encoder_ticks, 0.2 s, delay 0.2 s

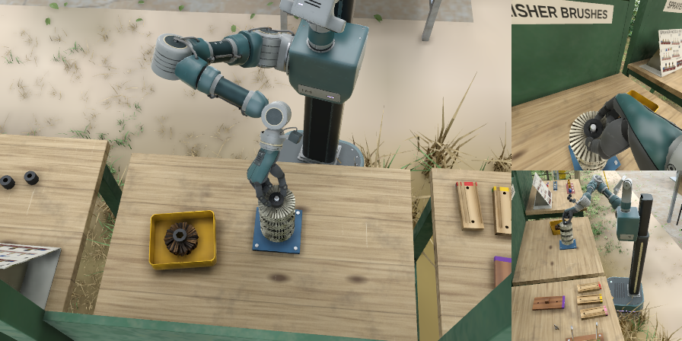R joints 126 34 -106 123 -111 75 -41, 517 10 999, 30 47 -83, 83 -55 0, 21, tips 15 22 124, 14 69 125, 7 45 63, -10 43 56, -22 42 50. Torso joints 535. Base. Camera 1134 235 2329, -45 -20 -87, -33 94 -5
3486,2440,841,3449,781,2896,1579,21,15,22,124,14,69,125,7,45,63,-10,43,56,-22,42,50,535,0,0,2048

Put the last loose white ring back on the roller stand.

3481,2439,838,3452,773,2896,1584,6,15,33,122,16,60,122,7,45,63,-10,43,56,-21,41,51,535,0,0,2048
